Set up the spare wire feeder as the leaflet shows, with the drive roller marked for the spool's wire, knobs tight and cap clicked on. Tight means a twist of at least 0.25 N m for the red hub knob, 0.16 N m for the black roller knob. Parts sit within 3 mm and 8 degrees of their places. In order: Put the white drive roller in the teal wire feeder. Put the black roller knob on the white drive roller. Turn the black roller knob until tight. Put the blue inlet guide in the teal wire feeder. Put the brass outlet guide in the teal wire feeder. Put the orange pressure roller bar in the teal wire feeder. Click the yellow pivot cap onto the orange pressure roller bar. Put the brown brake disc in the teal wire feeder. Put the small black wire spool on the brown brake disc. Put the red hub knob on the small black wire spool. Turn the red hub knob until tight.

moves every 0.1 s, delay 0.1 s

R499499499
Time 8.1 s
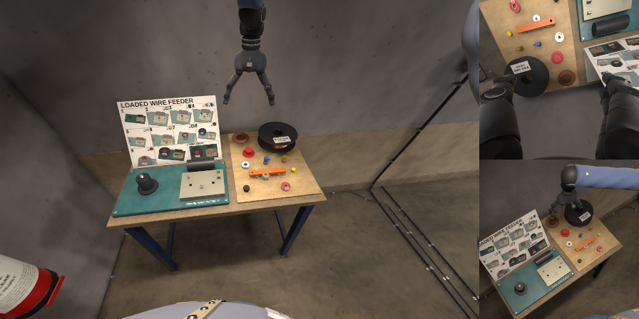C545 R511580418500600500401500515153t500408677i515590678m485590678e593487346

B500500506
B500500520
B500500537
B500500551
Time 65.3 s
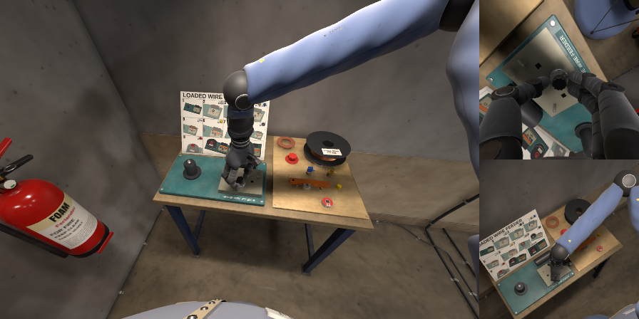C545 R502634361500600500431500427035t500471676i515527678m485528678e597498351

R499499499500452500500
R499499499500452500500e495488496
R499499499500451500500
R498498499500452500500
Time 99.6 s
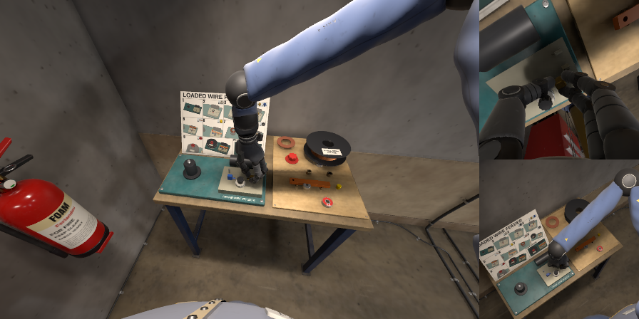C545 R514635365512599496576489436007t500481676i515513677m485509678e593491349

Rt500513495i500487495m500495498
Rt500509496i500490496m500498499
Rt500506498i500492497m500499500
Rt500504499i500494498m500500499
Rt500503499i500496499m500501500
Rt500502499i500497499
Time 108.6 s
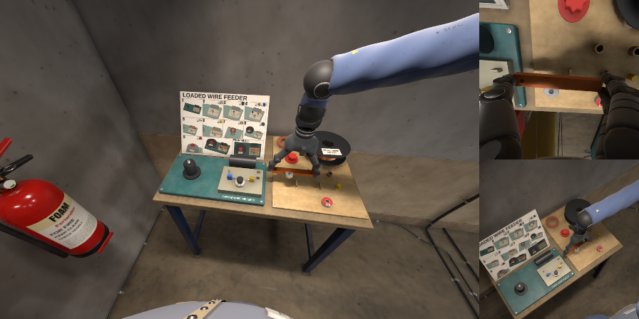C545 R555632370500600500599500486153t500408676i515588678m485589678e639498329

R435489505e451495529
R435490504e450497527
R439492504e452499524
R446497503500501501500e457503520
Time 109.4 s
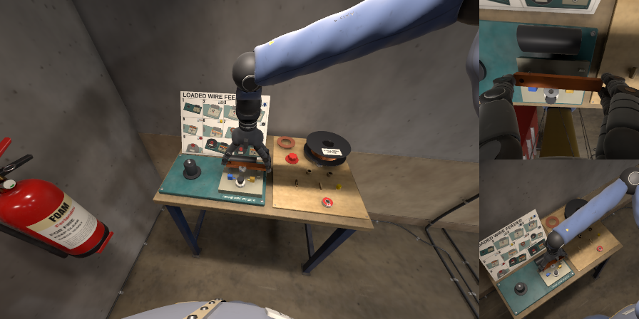C545 R509627375501600500599499485153t500408676i515588678m485589678e603497348

R499501499
R499500499
hold
hold
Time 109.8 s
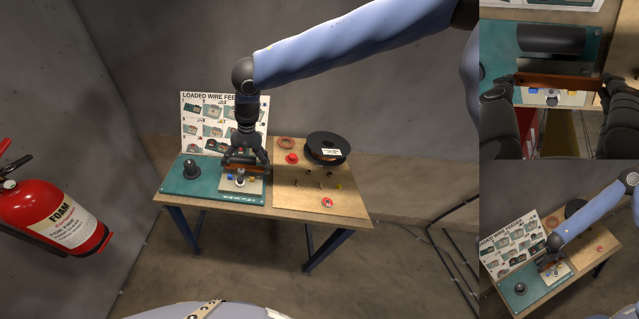C545 R507630374500600500599500485153t500408676i515588678m485589678e602498349

hold
hold
R499500499500499500500
R500501498
R500502498500499500500
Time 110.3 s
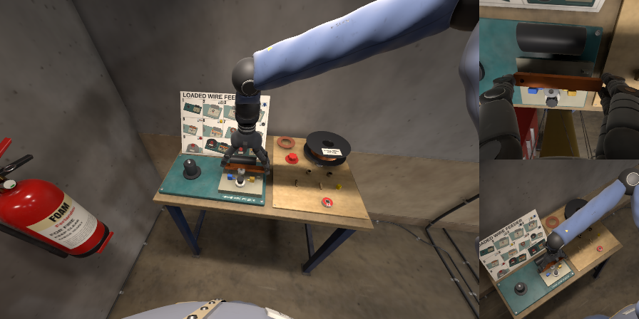C545 R508631374500600500599500486153t500408676i515588678m485589678e603499349

R500502498500499500500
R499502499
R499503499
R499504499
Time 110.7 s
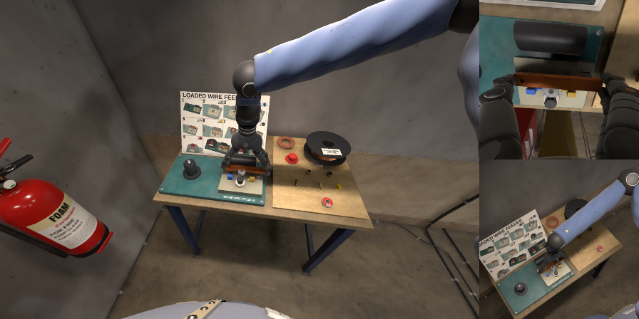C545 R508632374500600500599500487153t500408676i515588678m485589678e603499349

R499504499
R499503499
R499503499
R499503499
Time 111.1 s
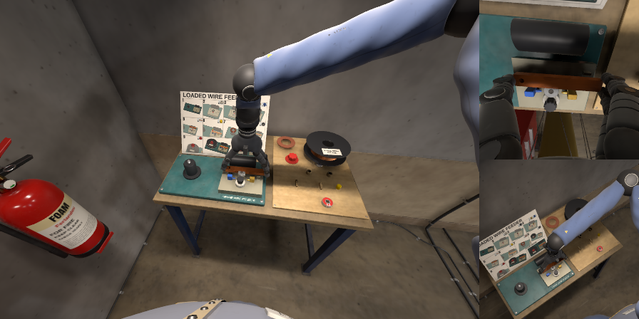C545 R508635374500600500599500487153t500407676i515588678m485589678e603501350

R499504499
R499503500
R499503500
R499503499
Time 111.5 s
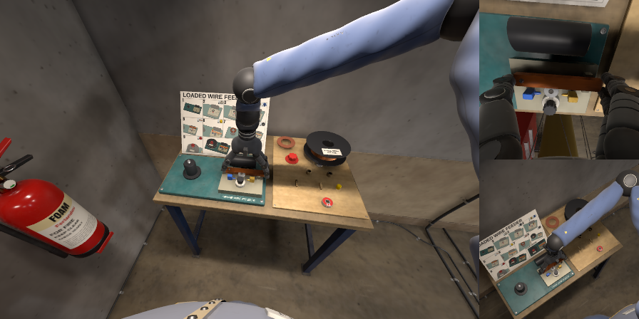C545 R508637374500600500599500487153t500407676i515588678m485589678e603503351

R499504499
R499504499
R499502499
hold
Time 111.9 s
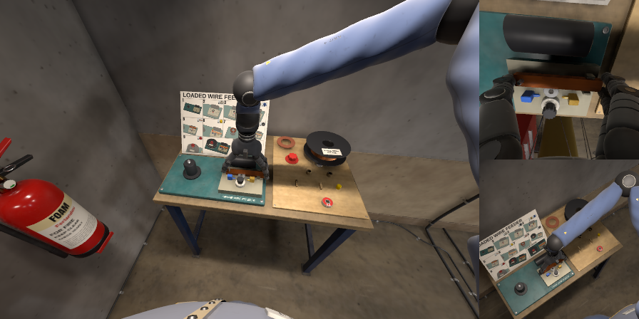C545 R508639374500600500599500487153t500407676i515588678m485589678e602504351

hold
hold
Rt500511504i500493502m500492502
R500499499t500499500i500499500m500499500
Rt500498499i500501500m500501500
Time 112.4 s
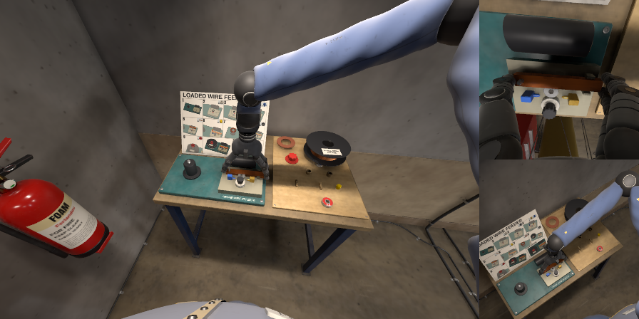C545 R508639374499600500599501487153t500407676i515588678m485589678e603505351

Rt500498499i500503500m500503499
Rt500497498i500504499m500504498
Rt500492495i500509495m500508495
Rt500493495i500509494m500508495
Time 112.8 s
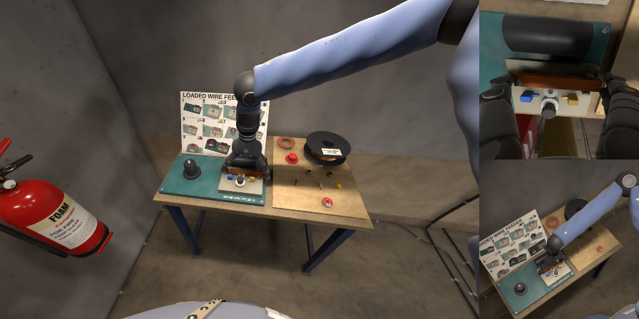C545 R508639374499600500599501487153t500403674i515592677m485593677e603504351

Rt500497498i500507496
hold
hold
Rm500501500
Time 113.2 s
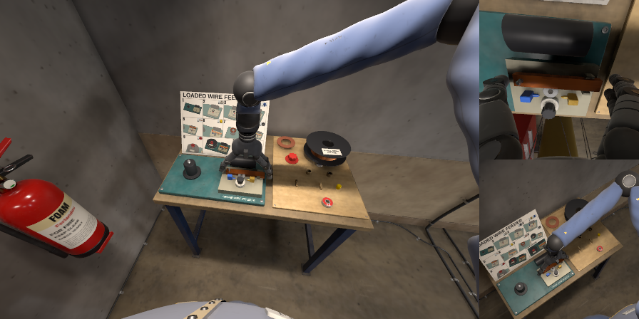C545 R508639374500600500599500487153t500398671i515600672m485600672e603504351

hold
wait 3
R499489499
R500480499t500504502i500496502m500496502
R508474498t500506503e510483489
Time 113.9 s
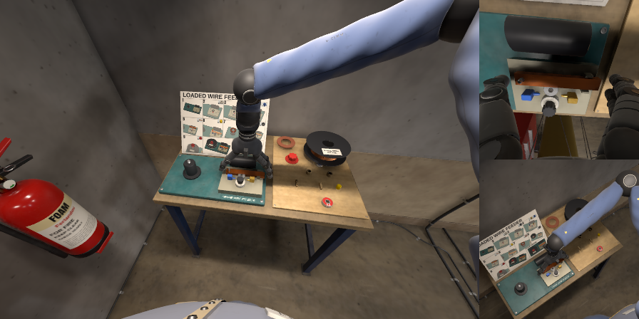C545 R508636374500600500599500487153t500398671i515600673m485601672e603503351

R519475497i500496502m500496502
R537484495t500511504i500489504m500490504
R552495493i500489504m500489504
R560502492e552502474
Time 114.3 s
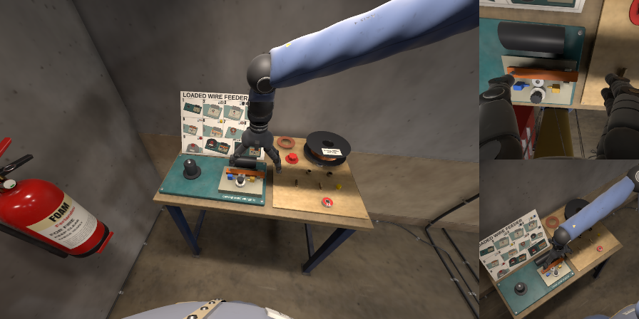C545 R520628373500600500599500487153t500408675i515591676m485592676e612497345

R560503492i500489501m500489501e550501472
R559502492t500503500i500487500m500487500e549503470
R559502491t500508500i500488500m500488500e548506468
R560503491t500511500i500489500m500488500e548507465
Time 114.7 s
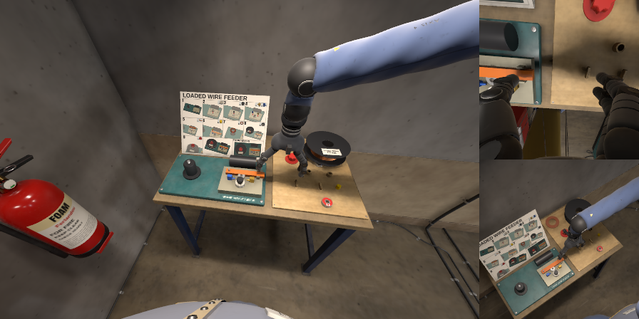C545 R546630370499600500599501487140t500414677i515576678m485577678e634498332

R560503491500501499500t500510500i500488500m500488500e545508464
R560502492t500508500i500488500m500488500e542509463
R559502492t500508500i500488500m500488500e541510461
R559503492t500508500i500488500m500488500e539510460
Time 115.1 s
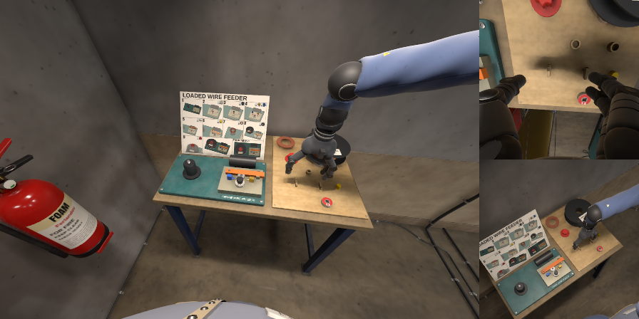C545 R572632366499600500599501486113t500427677i515562678m485562678e654500316

R559503492t500509499i500488500m500488500e535511460
R555506492t500510499i500488500m500488500e531513463
R548509493t500510500i500488500m500488500
R532512496t500510500i500488500m500488500
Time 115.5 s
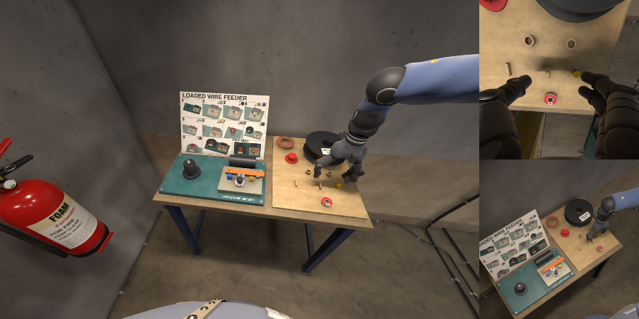C545 R597635363499600500599501486087t500439676i515547678m485548678e670505299

R515514498t500510500i500488500m500488500e510519495
R503511499t500510500i500488500m500488500e506519501
R500506499t500512500i500488500m500488500e505517501
R499501499t500512500i500489500m500489500e503511500
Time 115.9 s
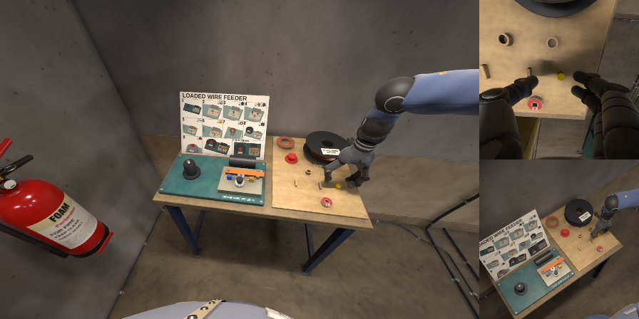C545 R603640363499600500599500486059t500451677i515533678m485533678e675512294

R499500499t500512500i500495500m500495500
Rt500512500i500496500m500496500
Rt500512500
Rt500501500m500499500
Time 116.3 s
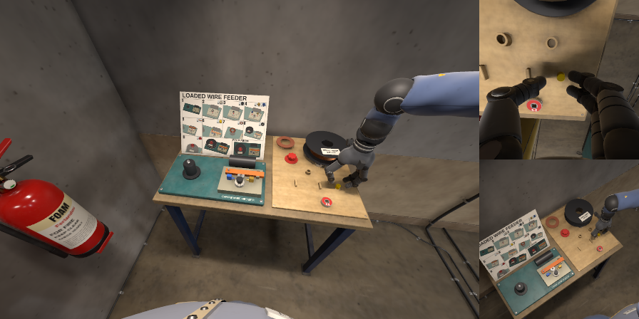C545 R604641363500600500599500486036t500467677i515525678m485525678e676514294

Rt500504499i500495499m500495499
R499500499t500504500i500499500m500499500
R499507499
R499515500500501499500t500504500i500502500
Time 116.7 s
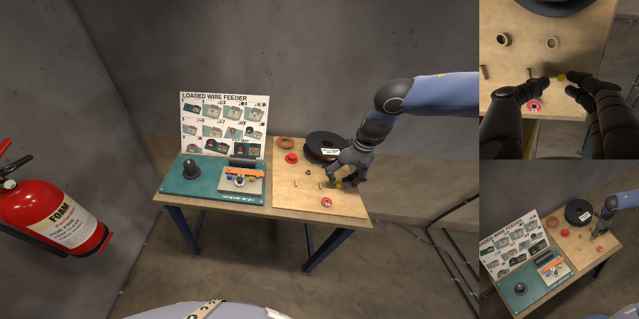C545 R604641363500600500599500486027t500472676i515522678m485522678e676514294

R499514500t500504499i500497499m500497499
R499509500t500501500i500501500m500501500
hold
hold
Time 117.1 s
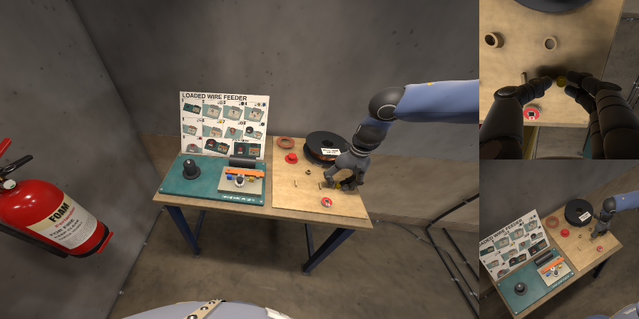C545 R604647363501600500599499485024t500476676i515522678m485522677e676517296

Rt500503500i500496500m500497500
R498499499t500504500m500496500
Rt500504500i500495500m500496500
Rt500504500i500495500m500496500
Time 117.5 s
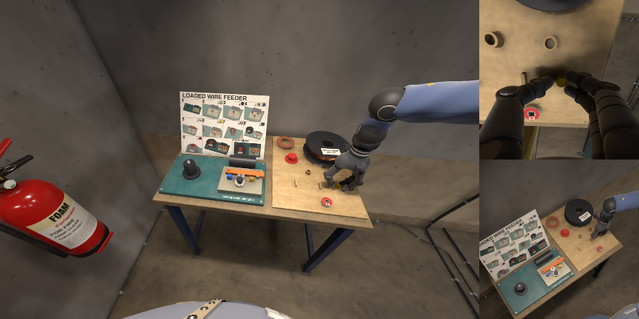C545 R604647363501600500599499485019t500478676i515520678m485520678e676517297

Rt500504500i500496500m500496500
Rt500504500i500495500m500496500
Rt500504500i500495500m500496500
Rt500504500i500495500m500496500
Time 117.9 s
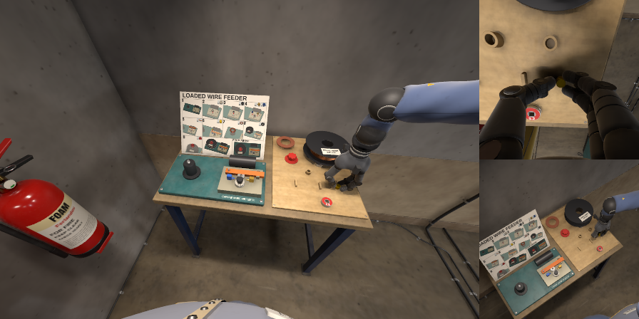C545 R603647363501600500599499485010t500483676i515514678m485516678e676517297

Rt500499500i500495500m500496500
Rt500502499i500499499m500499499
Rt500506497i500497498m500497498
Rt500510496i500495497m500495497
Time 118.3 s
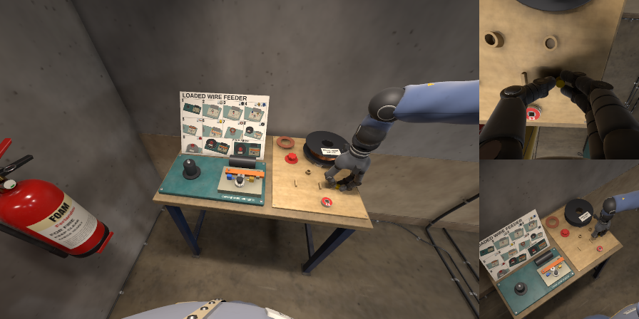C545 R603647363501600500599499485007t500483676i515511678m485514678e676517297

Rm500494498
R499497499t500506498i500497499
R498488499t500503499i500499500m500495499
R493478500t500503499i500499500m500494498
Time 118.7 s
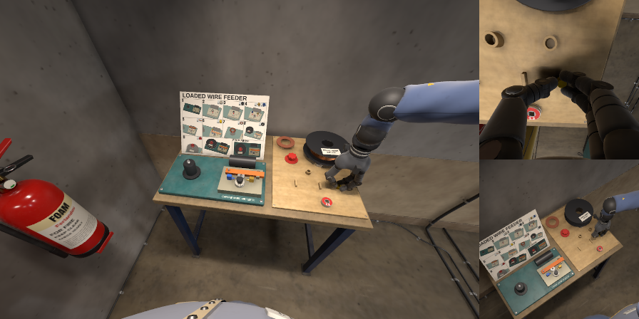C545 R603646363501600500599499485003t500487675i515510677m485514678e676517296

R477472502t500504499e490484508
R459473504e480481522
R446480506e472484534
R440487508e467488540
